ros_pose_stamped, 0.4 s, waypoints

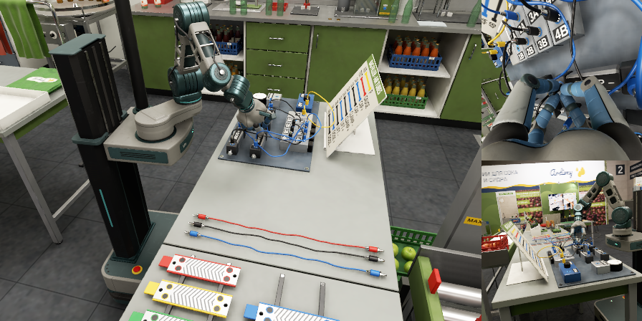R 451 84 925, 24 53 -81, -88 -23 -41, 9, tips 0 -19 156, 10 0 152, 0 9 153, -18 0 156. Base. Camera 572 -1043 1584, -14 80 -59, 99 17 -1
pose: {position: {x: 0.4515, y: 0.0838, z: 0.9247}, orientation: {x: -0.782, y: 0.544, z: 0.056, w: 0.299}}
gripper: {position: 0.0091}
thumb: {thumb_x: 0.0000, thumb_y: -0.0189, thumb_z: 0.1557}
index: {index_x: 0.0100, index_y: 0.0000, index_z: 0.1525}
middle: {middle_x: 0.0000, middle_y: 0.0093, middle_z: 0.1527}
ring: {ring_x: -0.0176, ring_y: 0.0000, ring_z: 0.1557}
base: {forward: 0.0000, left: 0.0000, turn_left: 0.000}

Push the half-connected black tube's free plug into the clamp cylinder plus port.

pose: {position: {x: 0.4531, y: 0.0861, z: 0.9187}, orientation: {x: -0.782, y: 0.545, z: 0.056, w: 0.298}}
gripper: {position: 0.0000}
thumb: {thumb_x: 0.0000, thumb_y: 0.0011, thumb_z: 0.1447}
index: {index_x: -0.0111, index_y: 0.0000, index_z: 0.1374}
middle: {middle_x: 0.0000, middle_y: -0.0117, middle_z: 0.1377}
ring: {ring_x: 0.0130, ring_y: 0.0000, ring_z: 0.1356}
base: {forward: 0.0000, left: 0.0000, turn_left: 0.001}
